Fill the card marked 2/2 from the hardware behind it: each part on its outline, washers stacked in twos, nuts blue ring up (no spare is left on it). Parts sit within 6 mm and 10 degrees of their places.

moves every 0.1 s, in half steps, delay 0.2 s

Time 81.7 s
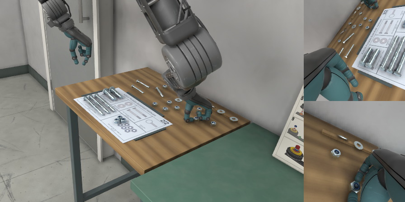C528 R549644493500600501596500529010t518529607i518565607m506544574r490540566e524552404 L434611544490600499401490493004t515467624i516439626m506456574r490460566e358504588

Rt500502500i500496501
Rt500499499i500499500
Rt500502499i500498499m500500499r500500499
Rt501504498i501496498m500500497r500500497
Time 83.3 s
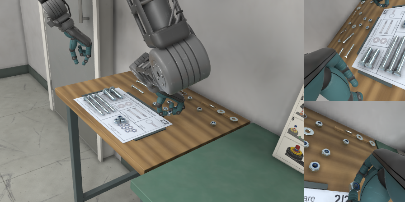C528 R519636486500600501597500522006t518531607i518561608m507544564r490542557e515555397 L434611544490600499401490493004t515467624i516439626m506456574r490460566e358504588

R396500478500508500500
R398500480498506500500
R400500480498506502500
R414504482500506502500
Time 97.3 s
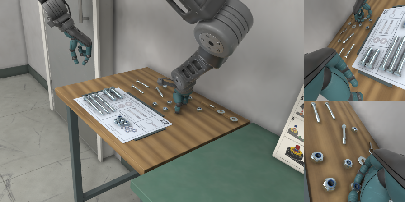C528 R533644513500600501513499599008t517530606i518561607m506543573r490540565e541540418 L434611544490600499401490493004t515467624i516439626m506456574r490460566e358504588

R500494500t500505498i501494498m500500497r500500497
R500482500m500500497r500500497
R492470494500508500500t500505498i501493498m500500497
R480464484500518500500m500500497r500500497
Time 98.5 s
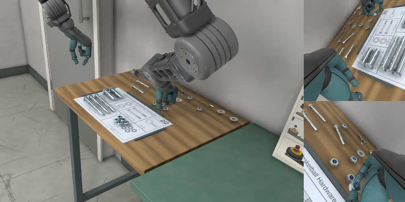C528 R516636499500600500556500583006t518531606i518561608m507544563r490542556e528548400 L434611544490600499401490493004t515467624i516439626m506456574r490460566e358504588

R451500461500536500500
R451500463500534500500
R453500463500534500500e460518489
R453500463500536498500e460518491
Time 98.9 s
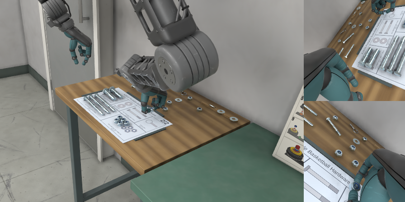C528 R504636490499600501578500562006t518531606i518561608m507545563r490543555e518553395 L434611544490600499401490493004t515467624i516439626m506456574r490460566e358504588

R451500463500536498500
R451500461498534500500
R451500461498534500500
R453500463500536500500
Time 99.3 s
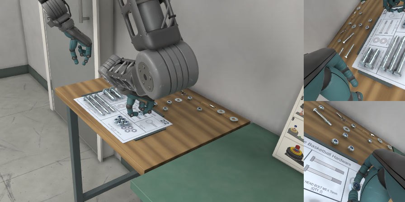C528 R495636483500600501591500542006t518531606i518561608m507545563r490543555e508557393 L434611544490600499401490493004t515467624i516439626m506456574r490460566e358504588

R455504467500534500500
R463510471500530500500e462512503
R478512480500522500500
R492506492
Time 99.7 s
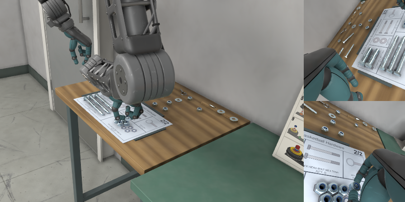C528 R485638474500600501599500516006t518531606i518561608m507545563r490543555e498559391 L434611544490600499401490493004t515467624i516439626m506456574r490460566e358504588

R498502498498502500500
R500500500
hold
R500506500
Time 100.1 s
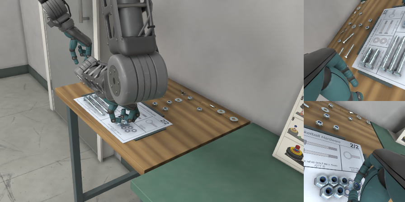C528 R485638474500600500599500513006t518531606i518561608m507545563r490543555e496560392 L434611544490600499401490493004t515467624i516439626m506456574r490460566e358504588

R500518500
R500524500
R500524500
R500518500
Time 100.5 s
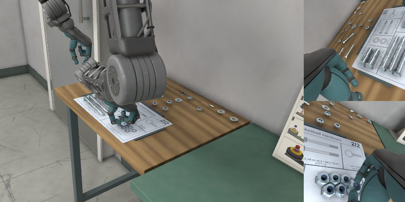C528 R485642474500600500599500514006t518531606i518561608m507545563r490543555e496561393 L434611544490600499401490493004t515467624i516439626m506456574r490460566e358504588

R500508500
hold
R500500500t500505498i501493496
hold
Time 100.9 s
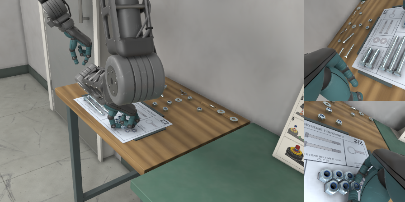C528 R485644474500600500599500514006t518531606i518561608m507545563r490543555e495561393 L434611544490600499401490493004t515467624i516439626m506456574r490460566e358504588

Rt500502499i501496498
R500498500t500500499i500500501
Rt500498500i500502500
R500496500t500495501i500504500
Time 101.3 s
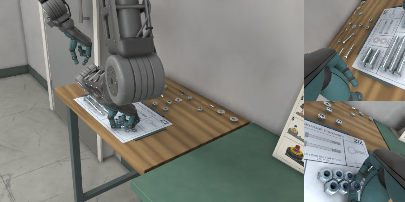C528 R485643474500600500599500514007t518531606i518562609m507545563r490543555e495561393 L434611544490600499401490493004t515467624i516439626m506456574r490460566e358504588

R500488502t499492501i499508499m500499503r500499503
R502472502t499495500i499506499m500499506r500498506
R518466514500492500500t499499499m500500506r500497506
R543472537500480500500m500500506r500499506e542492509
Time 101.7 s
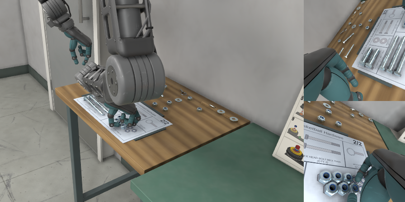C528 R485640474500600500599500514017t517524607i517569608m507544566r490542559e496561392 L434611544490600499401490493004t515467624i516439626m506456574r490460566e358504588

R565482559500472500500m500500505r500500505e556492521
R577490569500468500500m500500504e557492527
R579498571500468500500e557492529
R579500571500468500500e555490533
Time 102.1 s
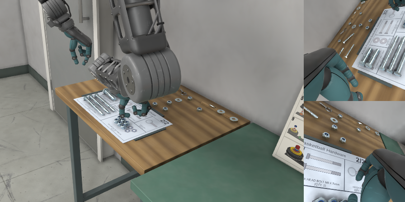C528 R497636485500600500595500532017t517525606i517569607m507544573r490540565e506559396 L434611544490600499401490493004t515467624i516439626m506456574r490460566e358504588

R579498573500468500500e553486535
R579498571502468500500e551484535
R579500571502468500500e551482539
R581500570500468500500
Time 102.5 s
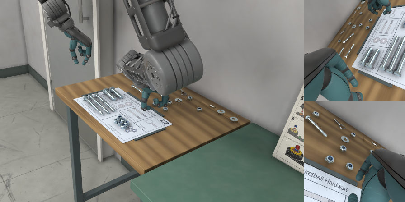C528 R514636501500600500584500554017t517525606i517569607m507544574r490541566e517556404 L434611544490600499401490493004t515467624i516439626m506456574r490460566e358504588

R579498573500468502500
R579500571500466502500
R579500569502468500500e545474553
R577500567502468500500e545472559
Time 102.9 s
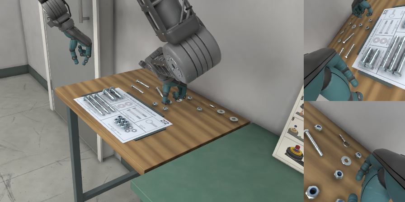C528 R532636516499600500568501573017t517525606i517569607m507544574r490541566e527552414 L434611544490600499401490493004t515467624i516439626m506456574r490460566e358504588

R567498559500472500500e535474555
R551498545500480500500e525478548
R531500527500488500500
R512500512
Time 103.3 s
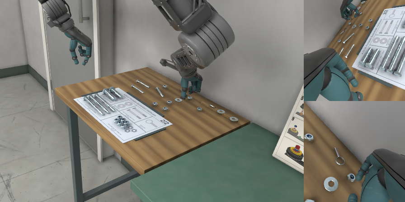C528 R546635529500600500552500585017t517525606i517569607m507544574r490541566e535547426 L434611544490600499401490493004t515467624i516439626m506456574r490460566e358504588

hold
hold
hold
R502508510
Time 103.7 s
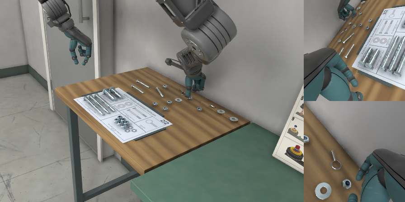C528 R548635531500600500550500587017t517525606i517569607m507544574r490541566e536546428 L434611544490600499401490493004t515467624i516439626m506456574r490460566e358504588

R500516518
R498526522500502500500
R500534518
R500532510500502500500
